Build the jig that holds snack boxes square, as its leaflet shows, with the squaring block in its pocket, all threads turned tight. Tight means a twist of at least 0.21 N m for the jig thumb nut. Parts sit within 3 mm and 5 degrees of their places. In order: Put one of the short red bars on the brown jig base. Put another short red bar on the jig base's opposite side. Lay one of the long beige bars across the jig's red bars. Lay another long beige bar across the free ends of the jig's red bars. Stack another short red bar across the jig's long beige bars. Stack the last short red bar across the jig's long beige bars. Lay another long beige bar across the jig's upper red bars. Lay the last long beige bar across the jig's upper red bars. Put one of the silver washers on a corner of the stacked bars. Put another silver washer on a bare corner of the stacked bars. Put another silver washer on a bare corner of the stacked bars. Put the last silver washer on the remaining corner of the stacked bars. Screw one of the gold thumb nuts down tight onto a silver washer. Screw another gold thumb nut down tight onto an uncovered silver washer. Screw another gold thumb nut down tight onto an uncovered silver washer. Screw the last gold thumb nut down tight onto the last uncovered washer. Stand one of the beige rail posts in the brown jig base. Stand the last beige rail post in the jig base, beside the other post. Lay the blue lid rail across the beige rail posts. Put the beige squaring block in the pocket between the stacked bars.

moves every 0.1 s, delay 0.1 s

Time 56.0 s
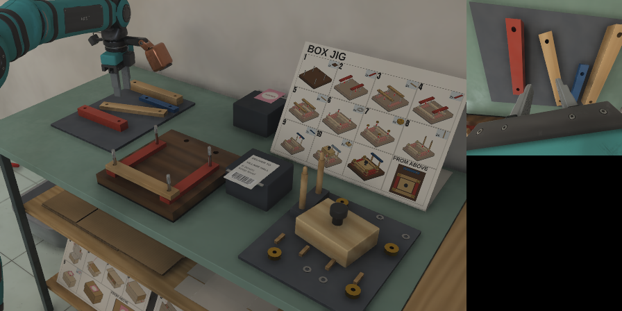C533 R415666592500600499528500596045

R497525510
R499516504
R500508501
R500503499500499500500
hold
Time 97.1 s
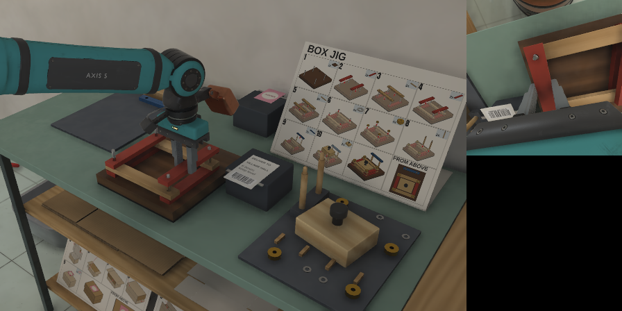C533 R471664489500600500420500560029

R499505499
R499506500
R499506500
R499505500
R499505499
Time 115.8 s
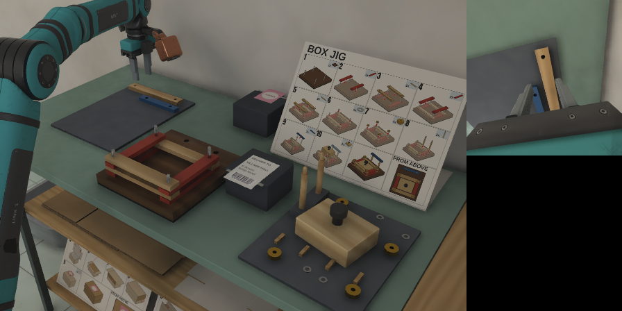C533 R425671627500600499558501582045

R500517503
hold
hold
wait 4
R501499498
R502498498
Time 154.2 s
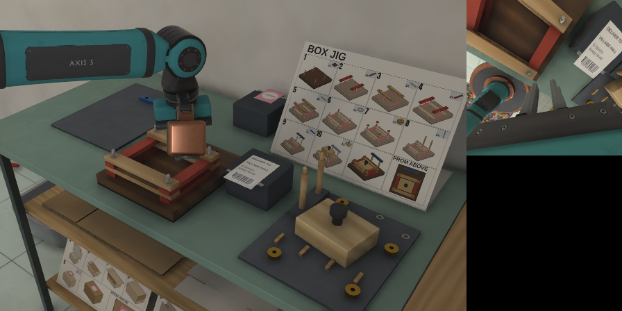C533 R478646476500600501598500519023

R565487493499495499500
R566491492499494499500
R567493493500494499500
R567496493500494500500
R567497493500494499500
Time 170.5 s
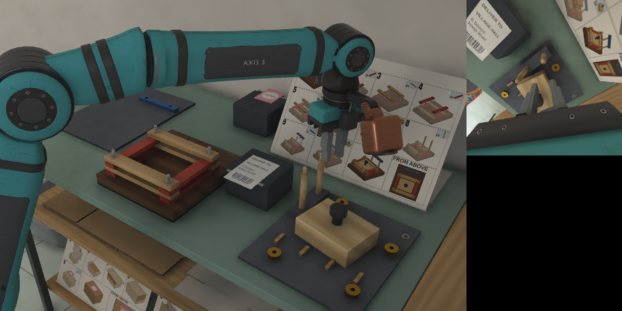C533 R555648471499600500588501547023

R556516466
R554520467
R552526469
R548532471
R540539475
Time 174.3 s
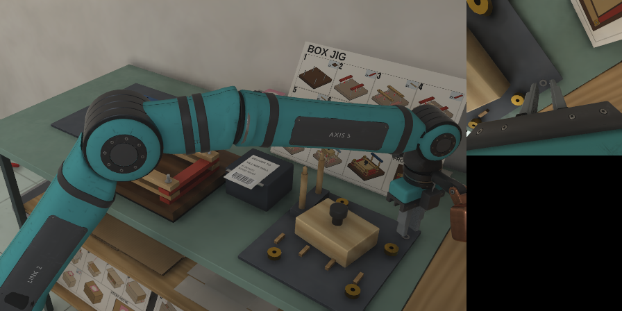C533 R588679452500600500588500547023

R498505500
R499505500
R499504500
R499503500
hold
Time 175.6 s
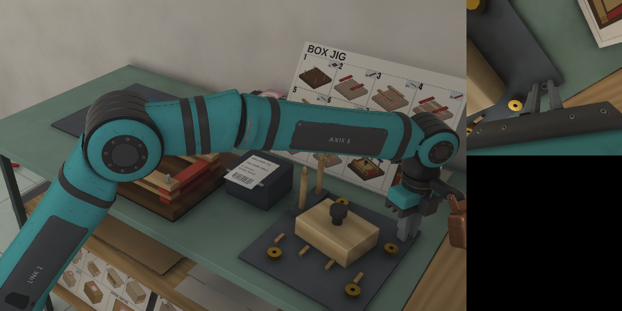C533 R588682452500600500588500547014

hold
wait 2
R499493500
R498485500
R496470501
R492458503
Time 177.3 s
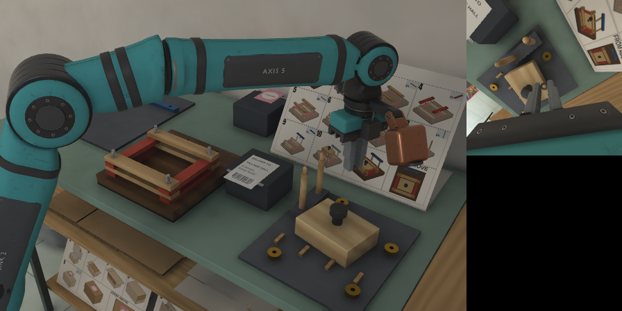C533 R557648468500600500588500547014

R437494532
R437496532
R437498532
R437499533
R437500533
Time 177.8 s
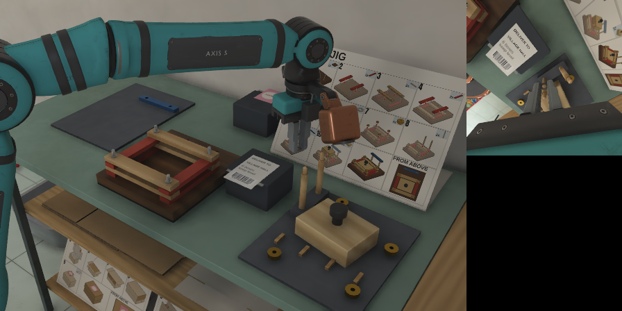C533 R527646484500600500588500547014

R437501533
R438503532
R438504532
R441507530
R446508528
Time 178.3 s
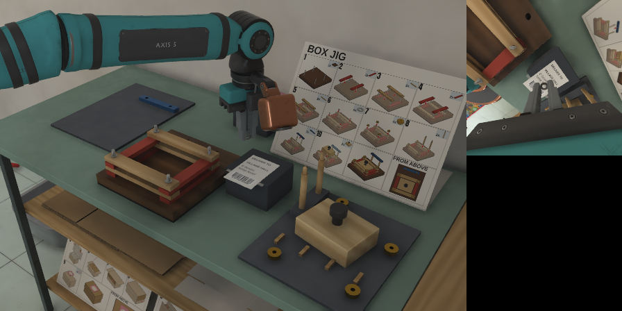C533 R503647496500600499588500547014

R456511523
R466513518
R478513511
R487511506
hold
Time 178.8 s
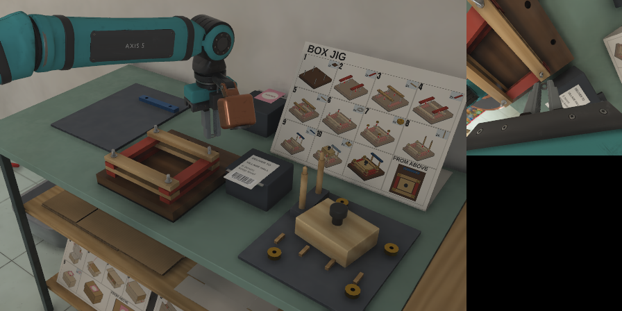C533 R484653506500600500588500547014

hold
hold
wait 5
R498500500
R498502500
R498504500
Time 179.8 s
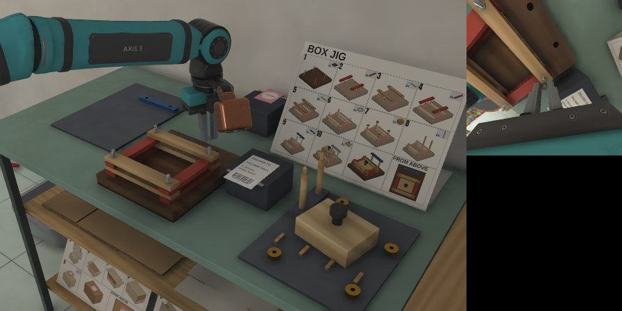C533 R484655507500600500588500547014

R499504500
R499504500
R499504500
R499505500
R499505499
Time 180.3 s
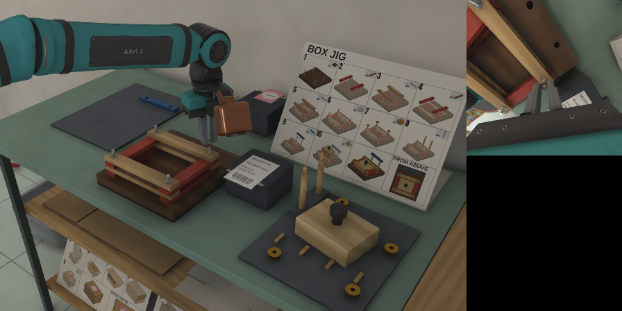C533 R483657507500600500588501547014

R499505499
R499504499
R498504500
hold
R499502500
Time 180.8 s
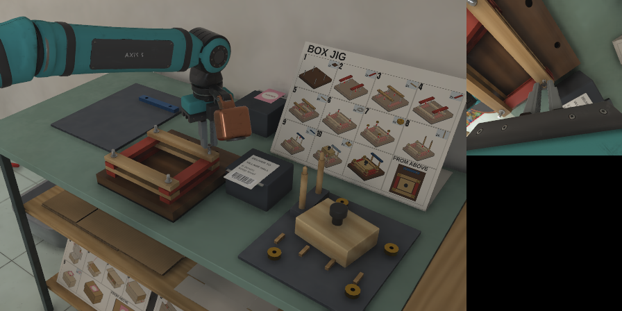C533 R483659507500600500588500547014

R499501499
R499501499
R499501499
R499501500
R499501500
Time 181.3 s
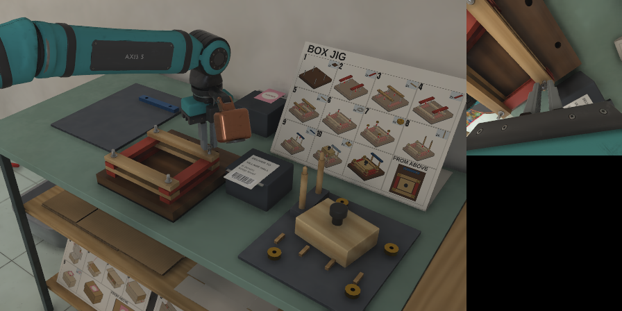C533 R483661507500600500588500547014

R499502500
R499503499
R499504499
R499504500
R499505500
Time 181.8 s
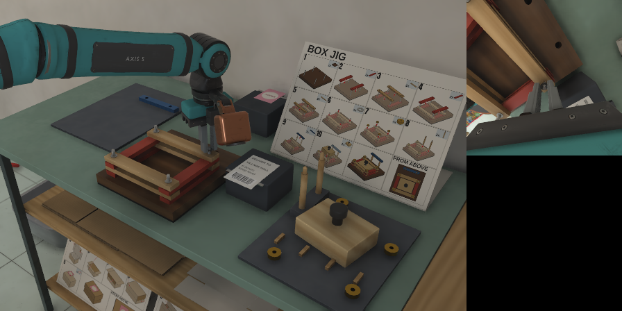C533 R483662507500600500588500547014

R499505500
R499504499
hold
hold
hold
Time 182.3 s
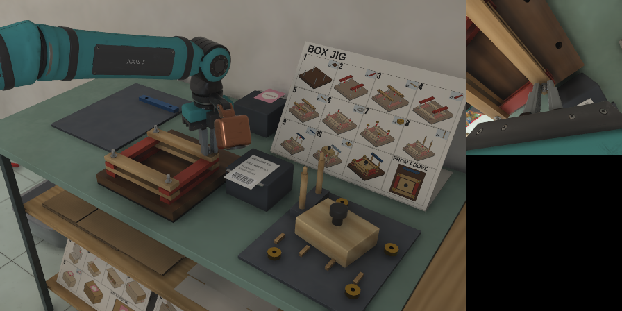C533 R483664507500600500588500547014

hold
hold
R499499500500500499510
R499499500500500499509
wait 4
R499493499
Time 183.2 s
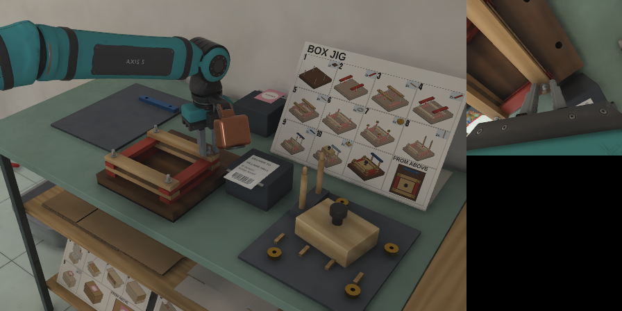C533 R483664507500600500588500547023

R499486498500499500500
R503475491500494500500
R507469482500487500503
R514469469500478500500
R518475459500471500504
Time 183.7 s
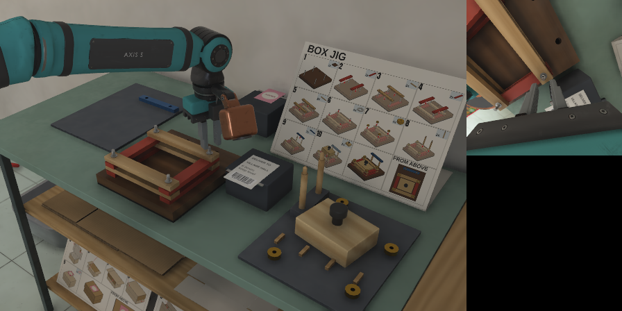C533 R486655501500600500581500558026

R522483453500467500500
R523488451500465500500
R524492450500465500500
R524494449500465499504
R523497449500465499500
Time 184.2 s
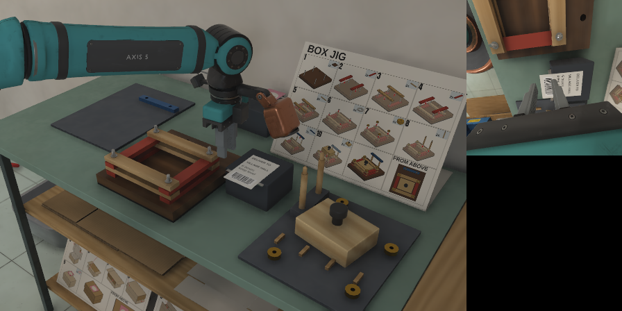C533 R497650481499600501541500591032

R523498449499464499500
R523501449499464499500
R523503449499464499505
R523507449500465500500
R523510450500465500500
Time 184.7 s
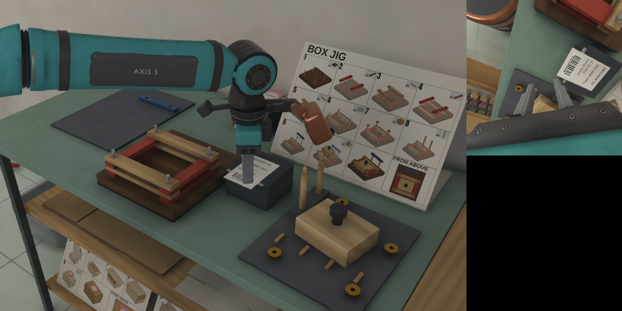C533 R507651459500600500488500599037

R523518451500466500500
R521525454500467499503
R518533460500471499500
R514539468499477499500
R509539478499485499500
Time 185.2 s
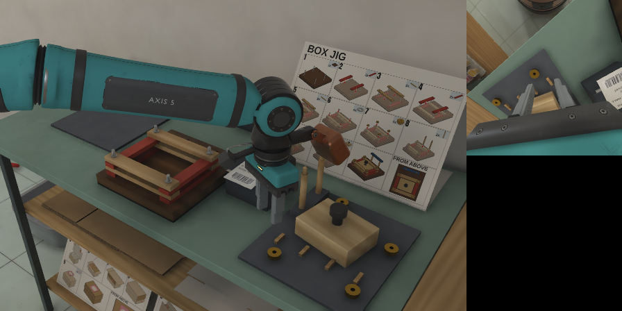C533 R516661441500600501447499585040

R505535487499491500500
R502526494500496500500
R500517497
R499508499
hold
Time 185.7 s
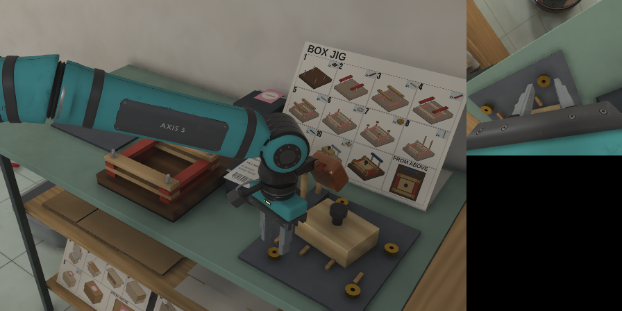C533 R518675437500600500438500579040

hold
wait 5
R498500499
R498502499
R498504498
R499505499
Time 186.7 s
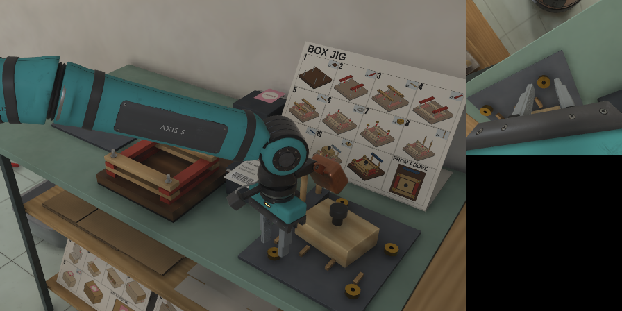C533 R518676437500600500438500579040

R499505499
R499505500
R498505499
R499506499
R499506499
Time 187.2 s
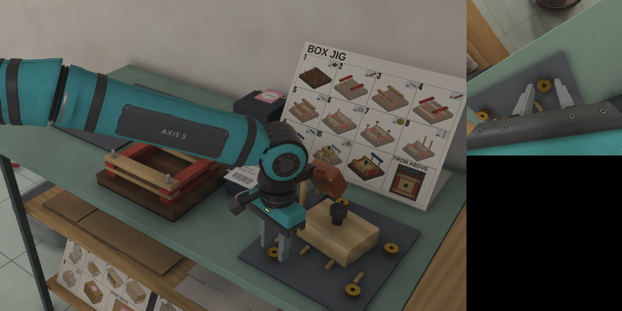C533 R518679436500600500438500579040

R499505500
R499504500
R499503500
hold
hold
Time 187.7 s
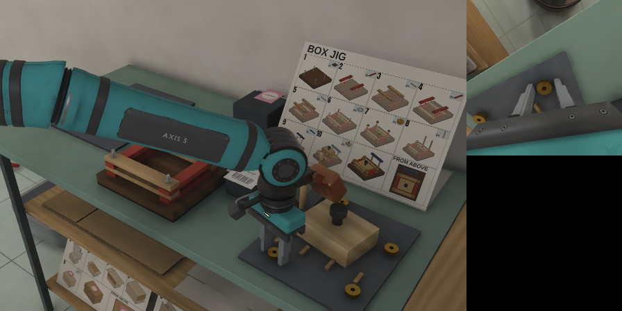C533 R518681437500600500438500579040

R499499500500500500460
hold
hold
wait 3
R498493499
R498485500
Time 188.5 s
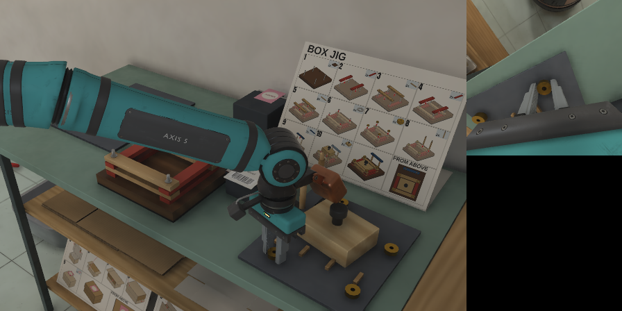C533 R518681437500600500438500579027

R497471500500499499500
R495459503500497499500
R486451509500490500500
R475450517500483500500
R465456525500475500500
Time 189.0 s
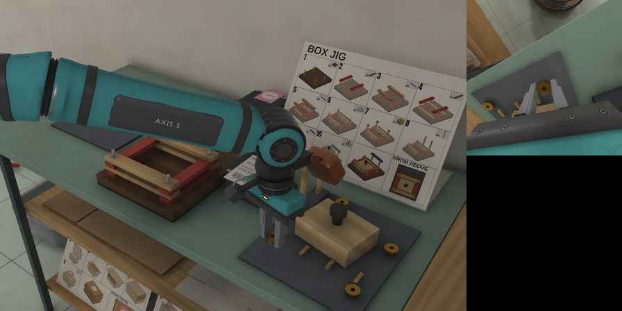C533 R516667438500600500433500574027

R459464530500471500500
R456474532500469501500
R454480533500468501500
R453485534501467501500
R452487534501466501500
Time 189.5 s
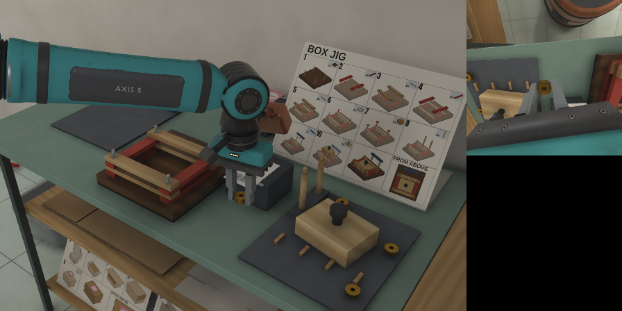C533 R498654452501600499407501538027

R452490534501466501500
R452492534500466501500
R452494535500466500500
R452495535501466500500
R452496535501466501500
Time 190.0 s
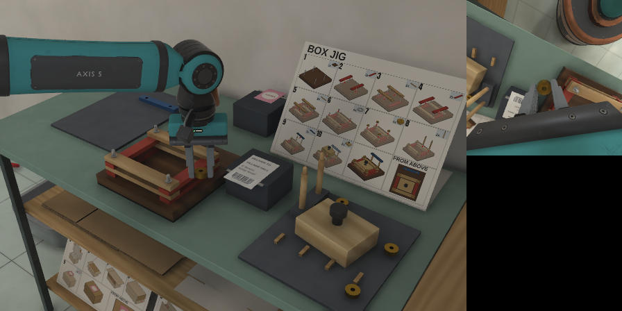C533 R478650466501600499401501487027

R452497535501466501500
R452498535500466501500
R452498534500466501500
R452498534500466501500
R453497535501466501500
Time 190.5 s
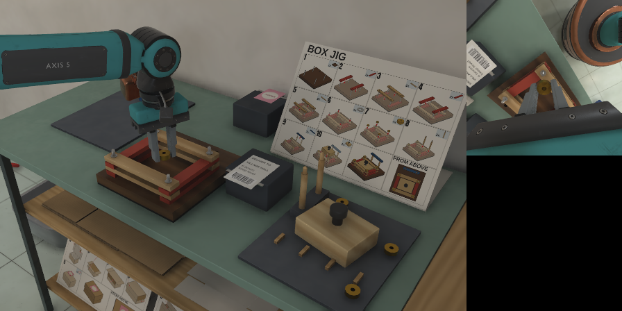C533 R457649481501600499420500440027

R452498535501466501500
R453499535501466501500
R455500533500468501500
R458500530500470501500
R465501525500475501500
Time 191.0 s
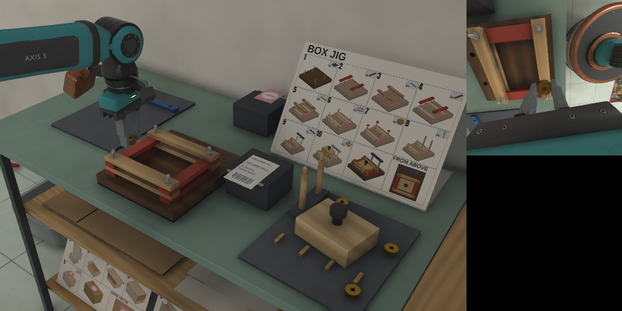C533 R437649496501600500459500409027

R471502521501480501500
R480503515501486501500
R487503509501491500500
R493501504500495500500
hold
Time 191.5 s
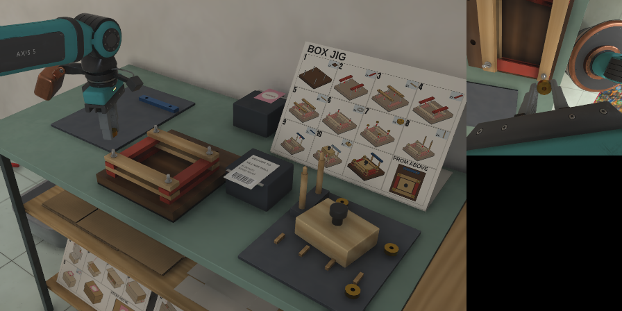C533 R427650504500600500483500401027

R499499500
hold
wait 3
R500500499
hold
hold
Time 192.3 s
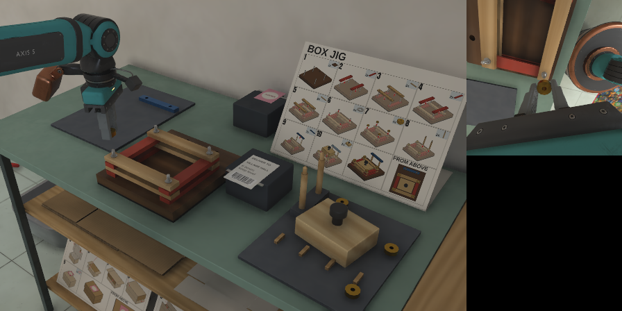C533 R427650504500600500484500401027

R500499499
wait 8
R499501499
R499505499
R499510499
R500515499
R500517499
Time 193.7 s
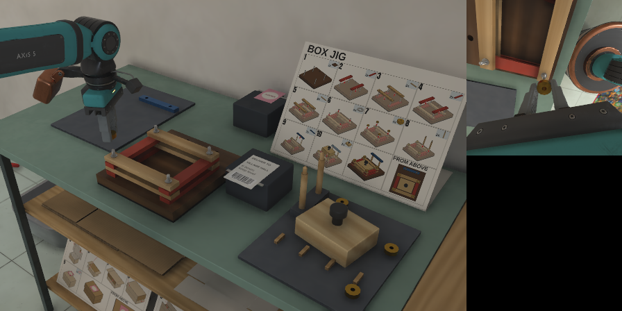C533 R427653504500600500484500401027

R500517499
R499515499
R499513500
R499511500
R500508499
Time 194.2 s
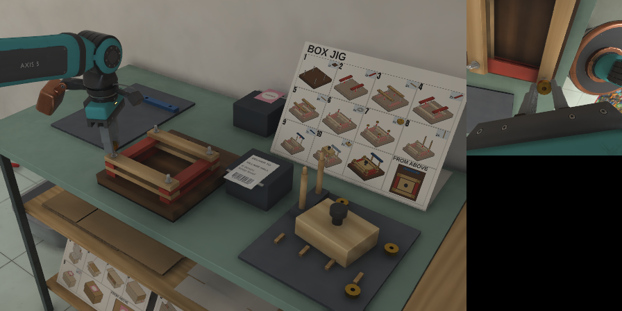C533 R427660504500600500484500401027

R500505499
hold
hold
R499500499
hold
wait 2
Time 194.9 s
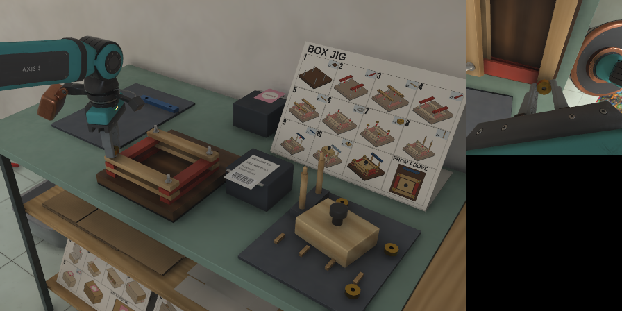C533 R427662504500600500484500401026

R499500499500514500500
R499500499500529500500
R499500499500546500500
R499500499501556500500
R499500499501563500500
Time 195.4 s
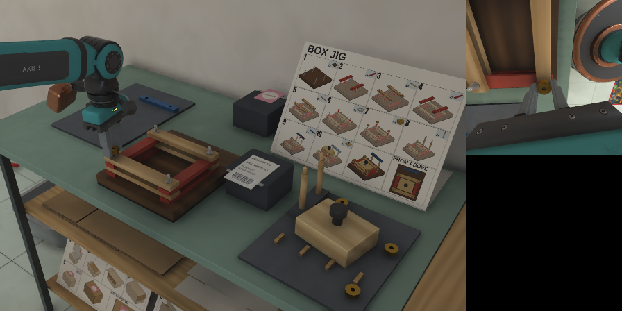C533 R427662504500600500442500419026

R499500499501565500500
R499500499500566500500
R499500499500566500500
R499500499500566500500
R499500499500566500500
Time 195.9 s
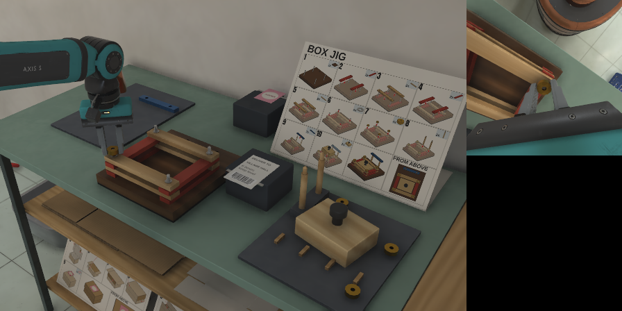C533 R427662504500600500400500504026

R499500499500566500500
R499500499500566500500
R499500499500566499500
R499500499500566499500
R499500499500566500500
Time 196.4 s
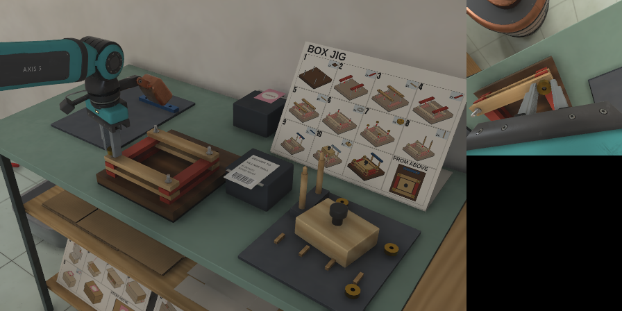C533 R427662504500600500441500580026

R499500499500566500500
R499500499500566500500
R499500499500566500500
R499500499500565500500
R499500499500565501500
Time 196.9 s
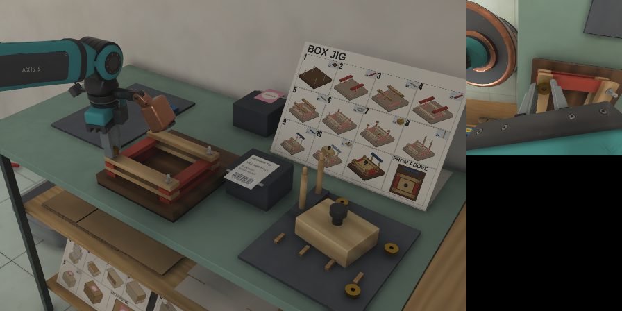C533 R427662504500600501545499589026

R499500499499565501500
R499500499499566501500
R499500499499566501500
R499500499500564501500
R499500499500557501500
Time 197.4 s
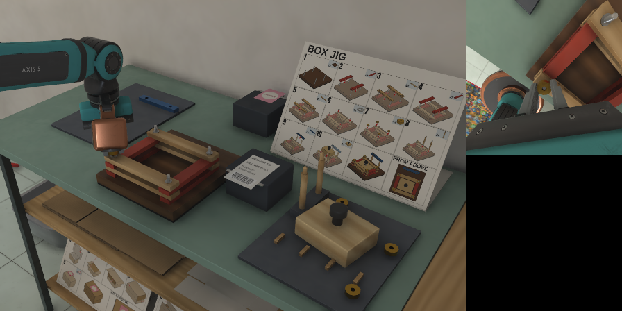C533 R427662504501600500599499511025

R499500499500546501500
R499500499500529501500
R499500499500514501500
hold
hold
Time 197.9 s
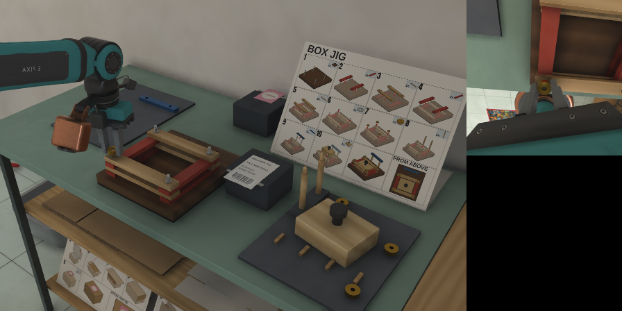C533 R427662504500600500595500468025

hold
R499499499500500500500
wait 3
R500499499500499500510
R500499499500499500509
hold
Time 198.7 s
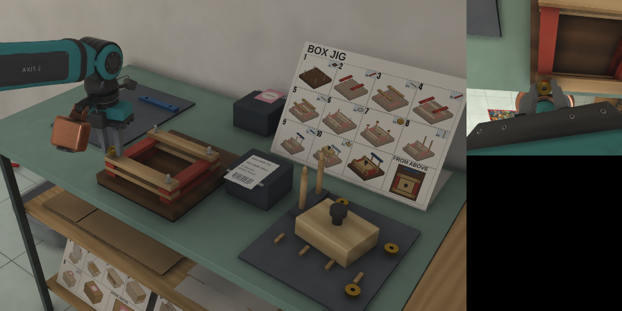C533 R427662504501600500595499468034

R499499500500500500500
R499499500500499500500
R499499500500489500500
R499500499500475500500
R499500499500458500500
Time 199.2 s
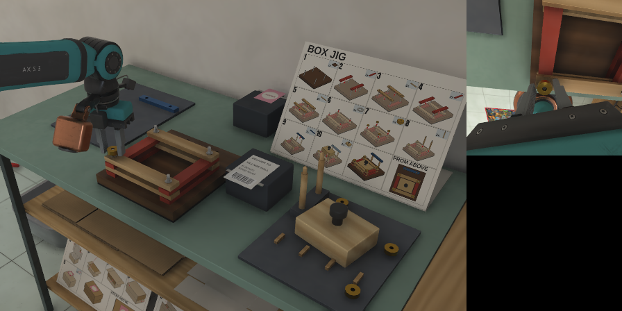C533 R427662504500600500598500480034

R499500499500444500500
R500499499500435500500
R500499499500432500500
R500499499500432500500
R499499499500432500500
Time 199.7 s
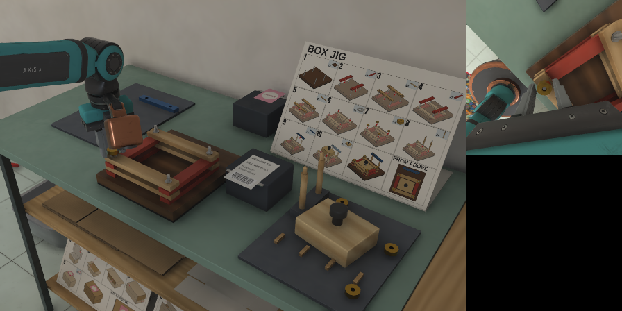C533 R427663504500600500575500567034

R499499500500431499500
R499499500501431499500
R500499499501431500500
R500498499500432500500
R500498499500432500500
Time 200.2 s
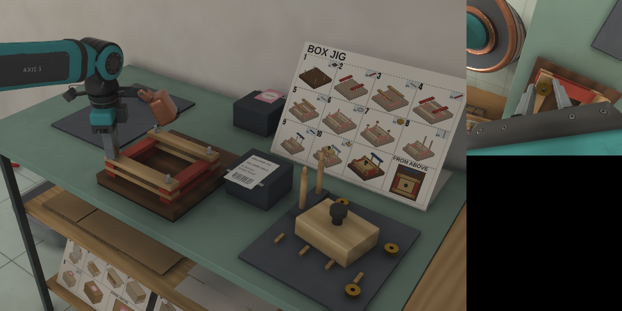C533 R427663504500600500480500598034

R499499499501432500500
R499499499501431500500
R500499499501431500500
R500499499500431500500
R500499499500432500500
